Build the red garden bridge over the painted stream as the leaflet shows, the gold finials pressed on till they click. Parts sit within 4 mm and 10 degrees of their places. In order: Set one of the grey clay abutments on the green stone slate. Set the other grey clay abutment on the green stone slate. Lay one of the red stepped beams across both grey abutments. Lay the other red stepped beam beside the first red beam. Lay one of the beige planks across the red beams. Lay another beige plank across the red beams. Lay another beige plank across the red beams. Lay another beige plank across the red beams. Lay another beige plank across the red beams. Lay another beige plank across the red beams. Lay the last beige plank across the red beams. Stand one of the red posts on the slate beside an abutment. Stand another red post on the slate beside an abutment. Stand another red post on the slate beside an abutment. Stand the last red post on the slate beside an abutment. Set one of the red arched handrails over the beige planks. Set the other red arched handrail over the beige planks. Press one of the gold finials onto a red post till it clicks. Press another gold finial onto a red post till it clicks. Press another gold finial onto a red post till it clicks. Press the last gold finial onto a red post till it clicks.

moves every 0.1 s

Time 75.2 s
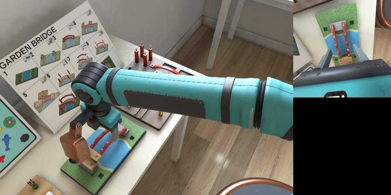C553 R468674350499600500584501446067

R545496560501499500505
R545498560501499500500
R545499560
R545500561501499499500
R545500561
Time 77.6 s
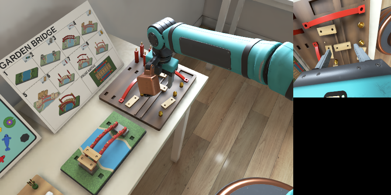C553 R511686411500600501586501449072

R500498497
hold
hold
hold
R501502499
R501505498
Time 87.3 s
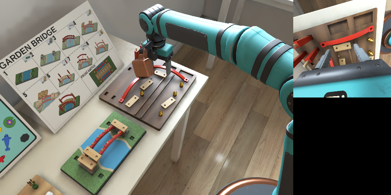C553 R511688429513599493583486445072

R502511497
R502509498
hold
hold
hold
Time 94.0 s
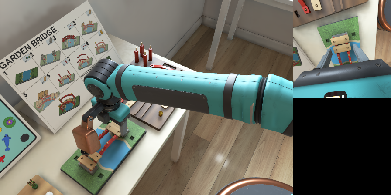C553 R473678357500600500583500444067

R549485535500506500500
R556491541500507500500
R558498543500508500500
R559502543500508500471
R558504542500508500500
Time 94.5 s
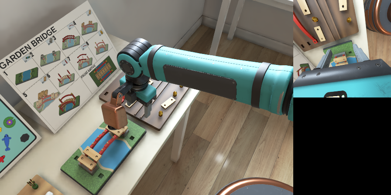C553 R494675373499600500577501436067

R555506540501508499500
R550509536501507499500
R545513532501506499500
R537517526500505499500
R529520520
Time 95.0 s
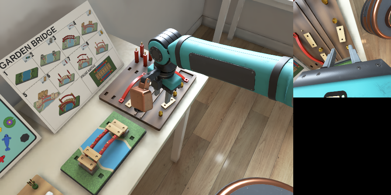C553 R513680388499600500571500429038

R518520512
R510518506501501500500
R504513502
R502509500
hold
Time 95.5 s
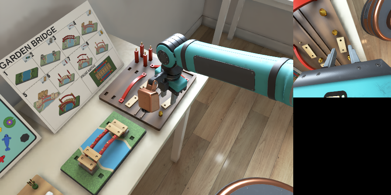C553 R518687391499600500569500428038

hold
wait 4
R500498498
hold
hold
hold
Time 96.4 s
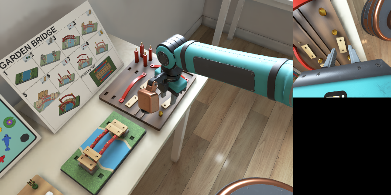C553 R518687391499600500569500428038

hold
R500502498
R500505498
R500510498
R500513498
R500513498
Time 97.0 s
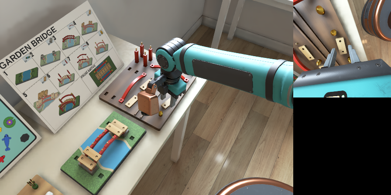C553 R518691391499600500569500428038

R500511499
hold
hold
R501500499
R501499499500500500462
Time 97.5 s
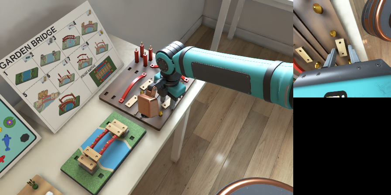C553 R518693391499600500569500428034

hold
hold
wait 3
R500492499
R499483497500501500500
R493471492500505500500
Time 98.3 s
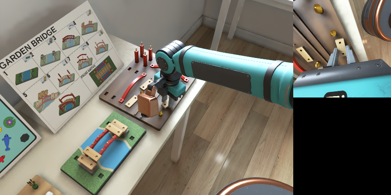C553 R517692391499600500569500428023

R486463486500510500500
R478464480500516500500
R472469475500521500500
R469477472500523500500
R467482470500524500500
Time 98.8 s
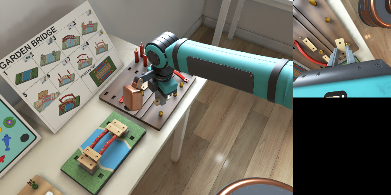C553 R509679383500600500551500414023

R466486470499524500500
R465488470499524501500
R465490469499524501500
R465492469500524501500
R465493468500524500500
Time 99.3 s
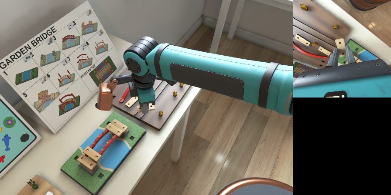C553 R495674371500600500519500402023

R465494469500524500500
R465494469499524500500
R465494469499524501500
R465495468499524501500
R464496468500524501500
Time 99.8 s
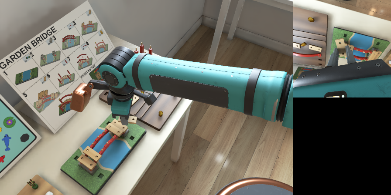C553 R480672358500600499484499401023

R464496469500524500500
R465497469500524500500
R466498470500522501500
R467501471500520501500
R470504474500515501500
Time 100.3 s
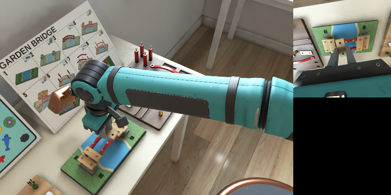C553 R466672345499600500453500412023

R475506478500510500500
R484509485499505500500
R492510492
R498508497
R500506499
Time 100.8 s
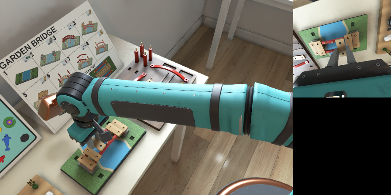C553 R459675339499600499445499416023

hold
hold
hold
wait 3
R502499501
hold
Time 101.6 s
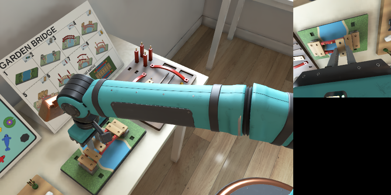C553 R459677340499600499445499416023

hold
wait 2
R501501500501501500500
R501504500
R501506500
R501508500
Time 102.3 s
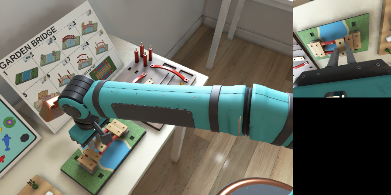C553 R459678340499600500445500417023

R501507500
R501507499
hold
hold
hold
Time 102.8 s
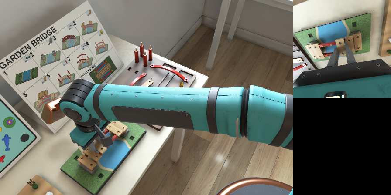C553 R459681340499600500445500417023

hold
R500499500500500500510
R500499500500500500509
hold
hold
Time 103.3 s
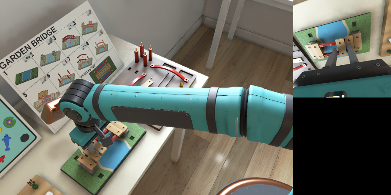C553 R459681340499600500445500417032

R501497500
R502491502
R504483506500499500500
R511480519500494500500
R519481532500488500500
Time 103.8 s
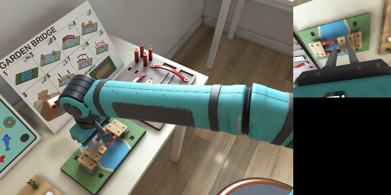C553 R460677342499600500446500416032

R524486542500481500500
R525491544500477500500
R524495543500475500500
R524498542500474500505
R524499542501474500500
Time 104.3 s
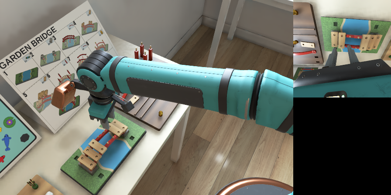C553 R469674359499600499474499403037

R524500542501475499500
R523500542501475499500
R523501542501475499500
R523501542500474500500
R523501541500474500500
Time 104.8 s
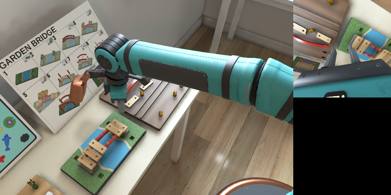C553 R478674376500600500511500401037

R523501541500475500500
R523502541501475500500
R523503542501475500500
R523504542501474500500
R523506541501475499500
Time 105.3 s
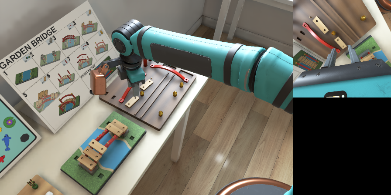C553 R487676394500600500546500411037

R523507541501475499500
R522510539501476499500
R521512538501478500500
R518517532501483500500
R515519525501489500500
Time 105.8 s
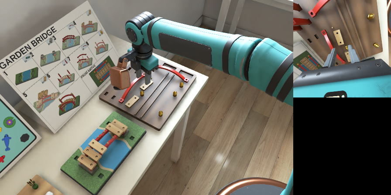C553 R495680410500600500572500431037

R510519515
R505516508
R502511502
R500506500
R501502499
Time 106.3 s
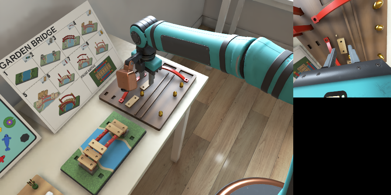C553 R498687415500600501575501434037

R501500499
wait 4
R500499498
hold
hold
R500498498
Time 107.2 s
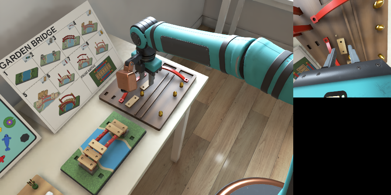C553 R497687415500600501575501434037

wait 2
R500501498
R500505498
R500510498
R501513499500499500500
R501512499
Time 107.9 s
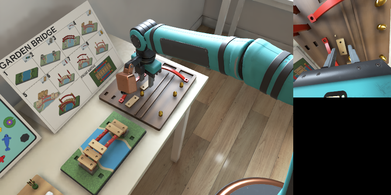C553 R497690414500600501575500434037

R501509499
R500505499
hold
hold
R501499499500500500463
